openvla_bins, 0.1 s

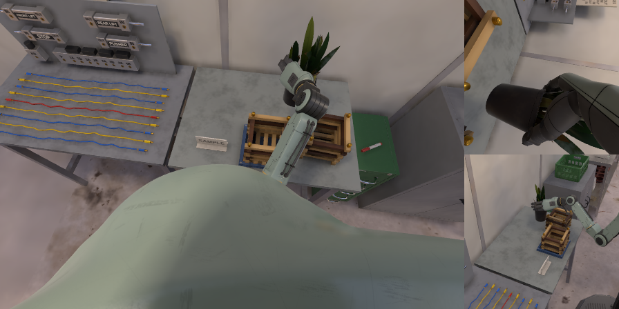R 260 -282 797, 60 -34 73, -70 -66 27, 109, tips 25 0 150, 30 121 149, 5 135 145, -17 135 140. Base. Camera 878, 0 -44 -90

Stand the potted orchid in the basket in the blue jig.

118 138 115 129 121 112 207 128 128 128 128 128 128 128 128 128 128 128 128 128 128 128
